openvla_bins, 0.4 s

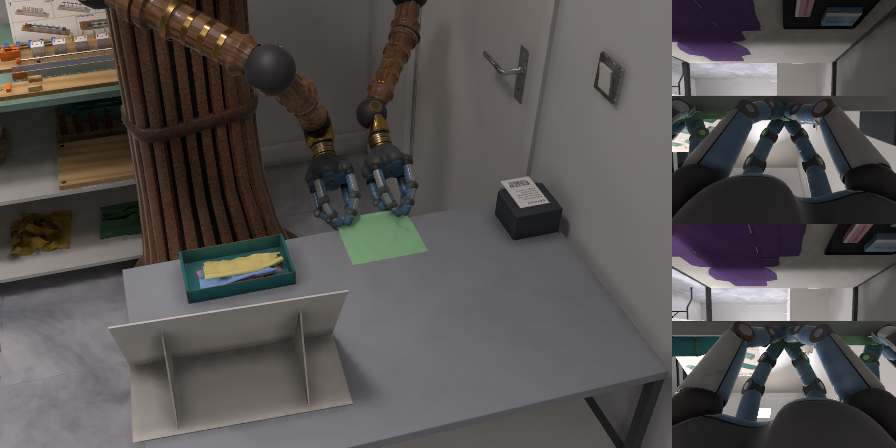R 15 -5 2068, 24 91 -34, 77 -39 -50, 9, tips 0 -15 177, 12 -1 177, 0 14 177, -13 0 176. L 159 -31 2097, 24 91 -34, 59 15 79, 5, tips 0 12 177, 11 2 177, -1 -12 177, -12 -1 177. Base. Camera 1296, -1 -78 -62

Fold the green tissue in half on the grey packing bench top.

128 123 125 135 127 130 9 128 128 128 128 128 128 128 128 128 128 128 128 128 124 125 135 126 130 0 128 127 128 127 128 128 128 129 128 129 128 128 128 128 128
